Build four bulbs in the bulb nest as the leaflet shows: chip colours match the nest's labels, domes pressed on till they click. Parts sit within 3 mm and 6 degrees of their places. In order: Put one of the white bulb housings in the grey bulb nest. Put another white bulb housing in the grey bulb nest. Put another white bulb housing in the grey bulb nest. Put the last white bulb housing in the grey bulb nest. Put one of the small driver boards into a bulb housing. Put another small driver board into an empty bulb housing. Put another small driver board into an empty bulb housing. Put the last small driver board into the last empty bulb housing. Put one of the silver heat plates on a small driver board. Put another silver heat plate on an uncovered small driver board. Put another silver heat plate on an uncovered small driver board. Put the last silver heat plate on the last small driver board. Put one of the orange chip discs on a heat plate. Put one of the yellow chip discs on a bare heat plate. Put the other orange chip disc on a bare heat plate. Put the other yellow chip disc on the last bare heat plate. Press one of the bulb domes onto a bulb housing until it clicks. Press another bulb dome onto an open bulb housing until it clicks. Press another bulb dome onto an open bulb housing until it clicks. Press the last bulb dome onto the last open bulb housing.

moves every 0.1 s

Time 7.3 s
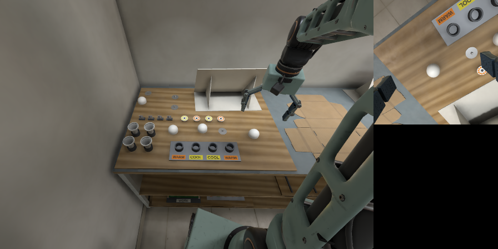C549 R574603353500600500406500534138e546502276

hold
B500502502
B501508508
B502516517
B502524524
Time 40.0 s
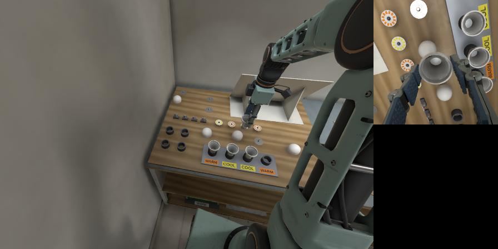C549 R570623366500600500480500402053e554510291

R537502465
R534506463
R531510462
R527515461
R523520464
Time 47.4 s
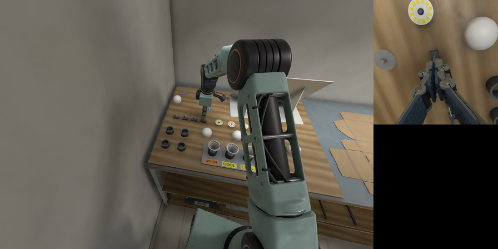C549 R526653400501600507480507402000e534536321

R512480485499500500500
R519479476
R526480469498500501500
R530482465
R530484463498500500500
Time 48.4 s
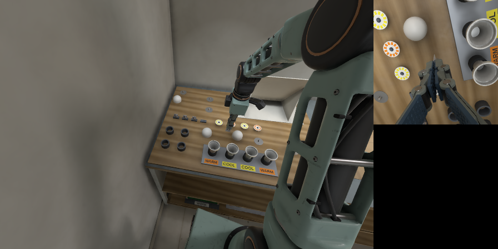C549 R554636365500600504480504402000e548511294

R531493462498500500500
R531495462498500500500
R531497463498500500500
R526500469498500500500
R520502476
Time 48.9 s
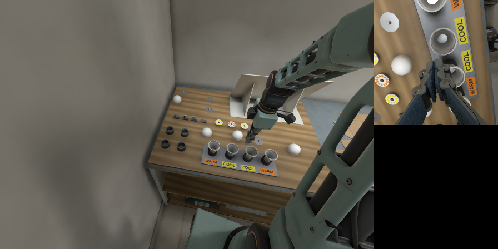C549 R571633345499600502480501402000e553505281

R514503483
R509502489
R504502494
R501501499499500500500
R500500500
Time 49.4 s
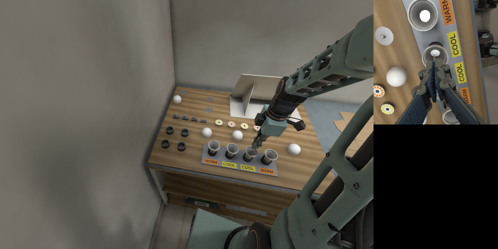C549 R575634340500600500480500402000e554504279

hold
R500500500
hold
R500505501499500500500
R500513500497500500500e501506516
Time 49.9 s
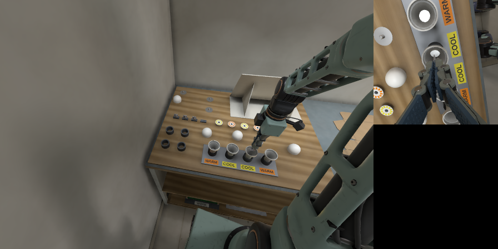C549 R575636340499600499480499402000e554505280

R501520500496500501500e502509521
R500524501e505510520
R500523500499500500500
R500518500
R500512500
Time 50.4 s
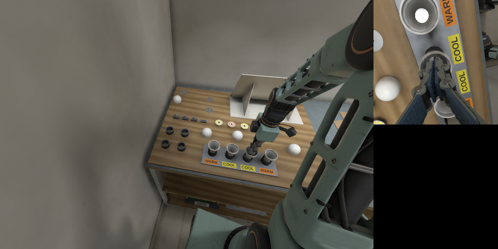C549 R575648340499600495480495402000e556510290

R500507499
R500503500
R500501500
hold
hold
hold
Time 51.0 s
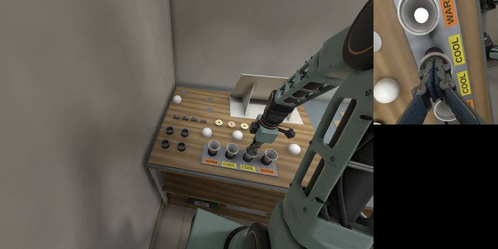C549 R575649340499600495480495402000e557511291

hold
R500501500
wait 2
R500501500500500500510
hold
R500501500500500500506
hold
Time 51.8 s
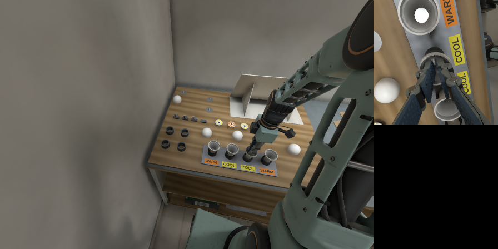C549 R575649340499600495480495402008e557511291

hold
hold
hold
hold
R500494500
R499487501
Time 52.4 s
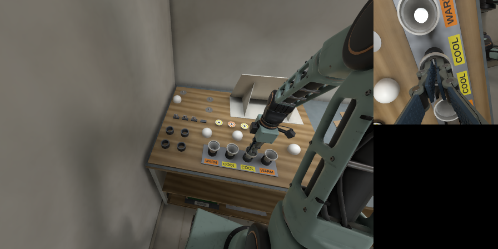C549 R575648340499600495480495402006e557510291

R493483507
R484484514500500500520
R472488525
R463493533501500500500
R458498536
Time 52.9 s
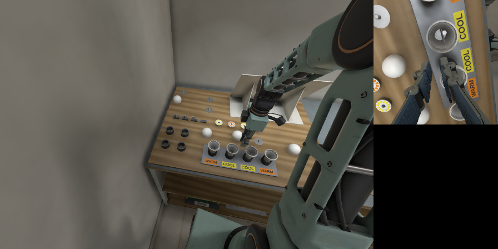C549 R564641350499600496480496402023e551510291

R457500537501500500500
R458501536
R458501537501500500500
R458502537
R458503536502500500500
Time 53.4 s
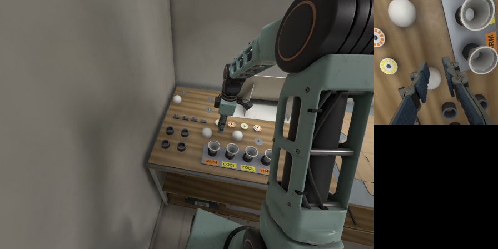C549 R541641370500600497480497402026e543517304

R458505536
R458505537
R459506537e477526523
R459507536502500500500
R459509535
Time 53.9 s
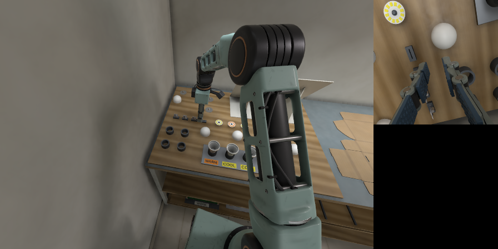C549 R518644391500600498480498402026e531531317

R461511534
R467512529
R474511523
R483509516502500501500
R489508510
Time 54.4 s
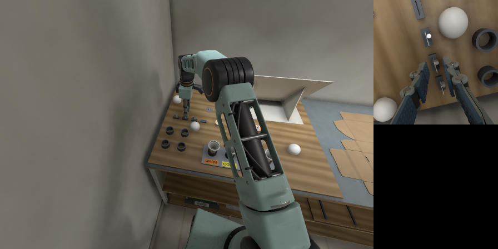C549 R501650405500600499480499402026e522549326

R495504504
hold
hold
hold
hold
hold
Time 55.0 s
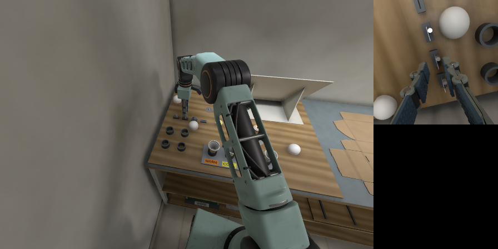C549 R500651406500600500480500402026e522550327

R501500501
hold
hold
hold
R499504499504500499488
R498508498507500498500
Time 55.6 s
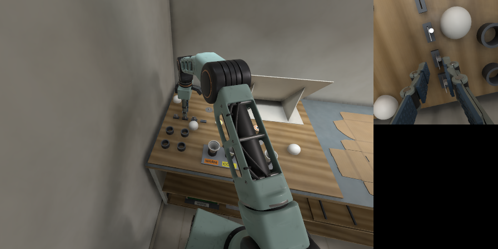C549 R500651406500600501480501402026e522549326

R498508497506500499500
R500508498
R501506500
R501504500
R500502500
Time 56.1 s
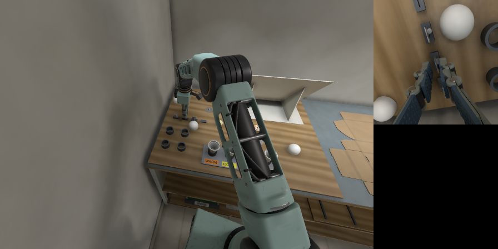C549 R500655406501600508480508402014e521546325

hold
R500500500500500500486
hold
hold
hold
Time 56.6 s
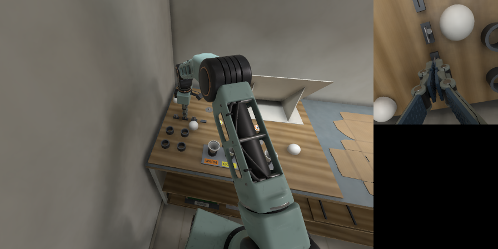C549 R500655406501600508480508402001e521547325

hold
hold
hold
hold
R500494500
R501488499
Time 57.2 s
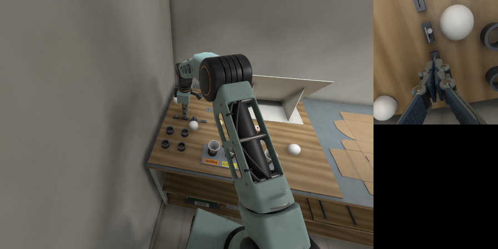C549 R500654405501600508480508402000e521546324

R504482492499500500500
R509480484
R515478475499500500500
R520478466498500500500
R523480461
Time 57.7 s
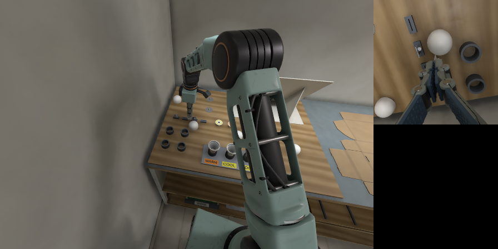C549 R507642393501600507480507402000e525531316

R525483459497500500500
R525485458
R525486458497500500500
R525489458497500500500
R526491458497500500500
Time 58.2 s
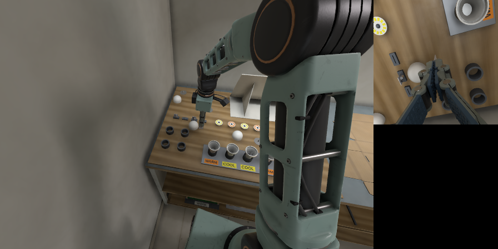C549 R521635369500600504480504402000e534514299

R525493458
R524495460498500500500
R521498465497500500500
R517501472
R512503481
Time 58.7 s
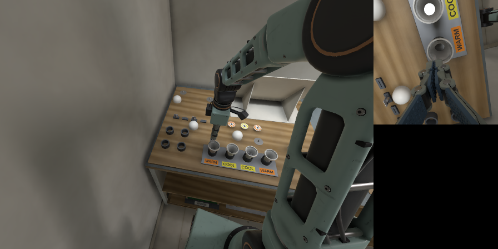C549 R532634350499600501480501402000e539506285

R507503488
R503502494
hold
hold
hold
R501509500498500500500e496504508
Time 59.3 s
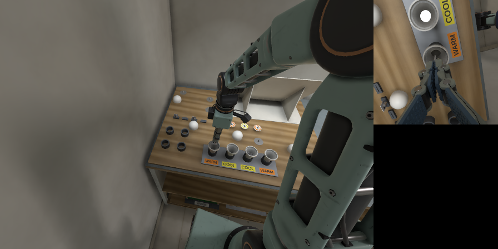C549 R533634348500600500480500402000e540505283

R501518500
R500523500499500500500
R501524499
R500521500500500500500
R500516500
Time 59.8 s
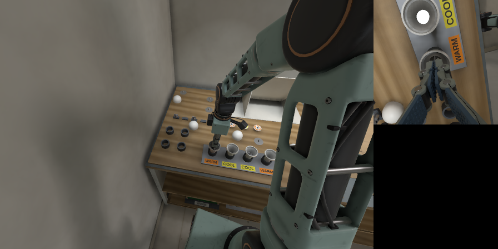C549 R534645348500600498480498402000e539510292

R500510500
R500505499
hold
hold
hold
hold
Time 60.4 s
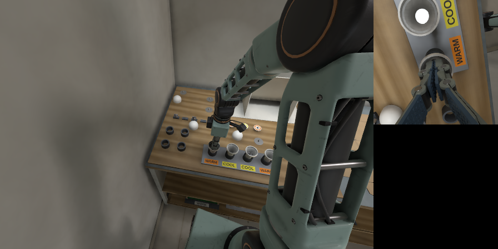C549 R534649348500600498480498402000e539511294

R500501500500500500510
hold
hold
R501501500500500500492
hold
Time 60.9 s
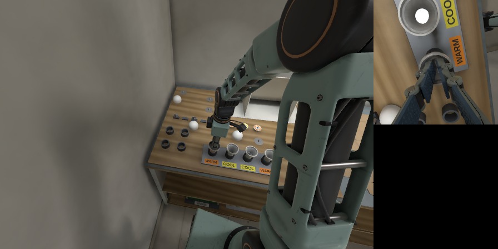C549 R534649348500600498480498402013e539511294

R500501500
hold
hold
hold
R500495500
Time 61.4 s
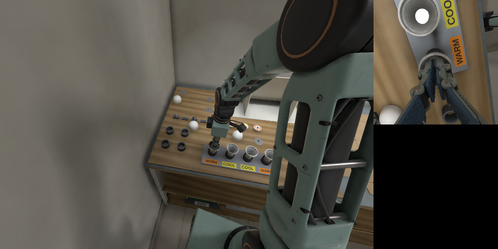C549 R534649348500600498480498402004e539511294

R499489501
R495484507
R490483514500500500520
R481489525
R473496533
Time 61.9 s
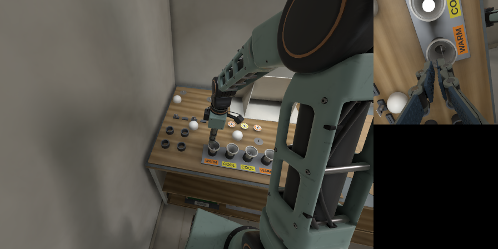C549 R529642354500600498480498402012e537510293

R470501538
R470503539
R470505538501500500500
R470505538
R469506539
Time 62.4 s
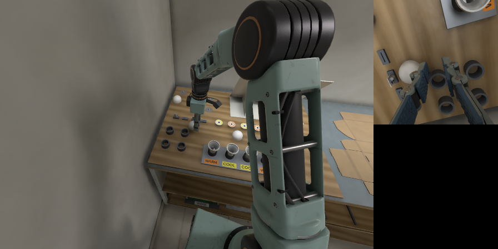C549 R514643373500600498480498402025e530522307

R470507539
R470507539
R470507538502500500500
R471508537
R472509536
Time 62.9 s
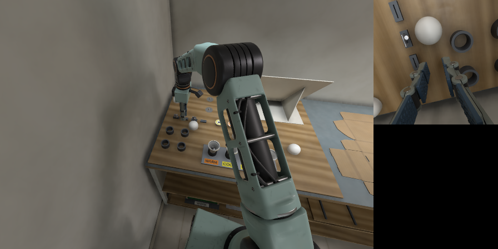C549 R498646394501600498480499402025e521541321

R476509532
R481508525
R487505518502500501500
R492504512
R496502506
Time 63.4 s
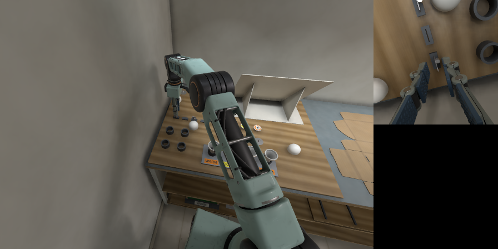C549 R487650408500600500480500402025e515559328

hold
hold
hold
R498504499504500499488
R497508497508500498500
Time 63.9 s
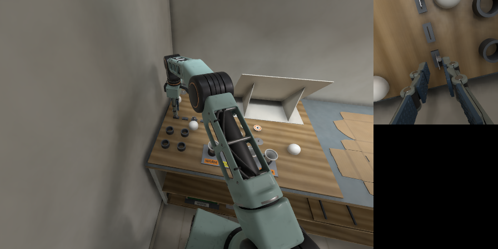C549 R486652409501600502480502402024e515557328

R498509497506500499500
R500508499
R500507500
R500504500e496501498
Re496500498
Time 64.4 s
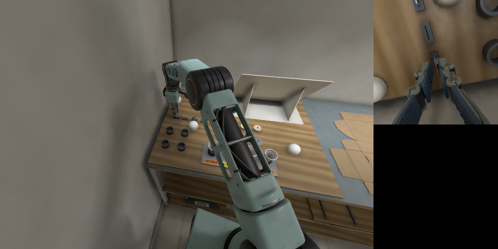C549 R486655408501600508480508402013e513554326

hold
R500500500
R500500500500500500486
hold
hold
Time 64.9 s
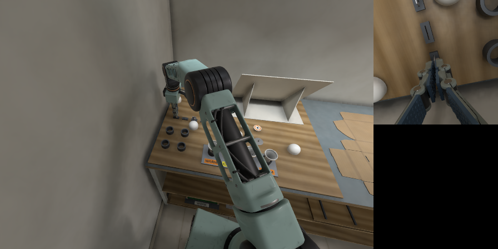C549 R486655408501600508480508402001e513554326

hold
hold
hold
R500494500
R501488499
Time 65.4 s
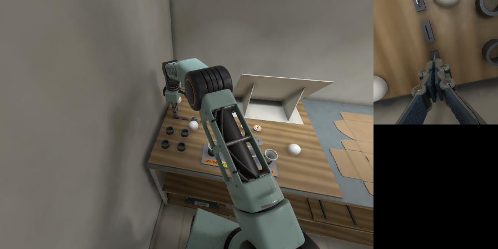C549 R486654408501600508480508402000e513553325

R509483495
R520482490
R531480483499500500500
R538481476498500500500
R540483473
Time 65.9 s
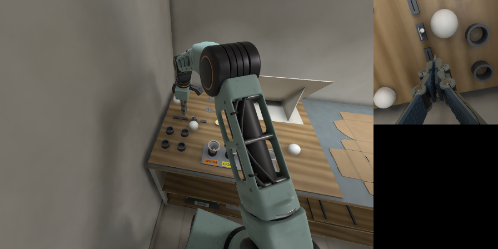C549 R498645401501600507480507402000e520538319

R541485471498500500500
R541487468
R540488467498500500500
R539489466497500500500
R538490465
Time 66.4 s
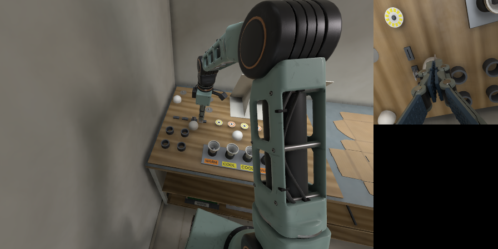C549 R522637381500600505480505402000e533520307

R537492463
R536492462498500500500
R535494461497500500500
R534495461
R533497460498500499500
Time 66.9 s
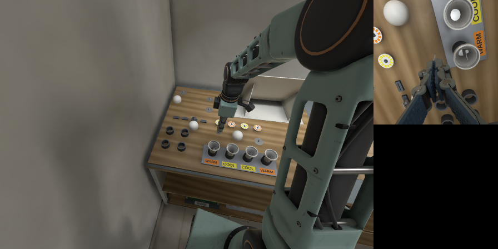C549 R542634360500600503480503402000e542509291

R530498461498500499500
R526500467498500500500
R521502473498500500500
R515503481
R510503489
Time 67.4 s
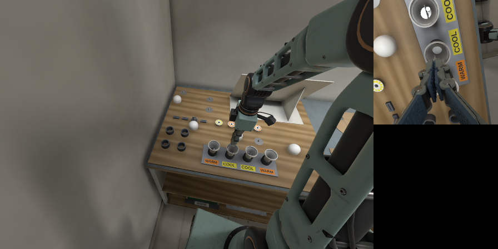C549 R553634345500600501480501402000e546504281

R505502495
hold
hold
hold
R501508500498500501500
R501517500497500501500
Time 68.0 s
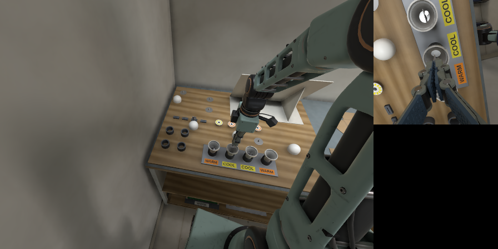C549 R555636344500600499480499402000e547505282

R500523500e499509520
R499524500499500500500e498509518
R499520499
R500516500
R500510500
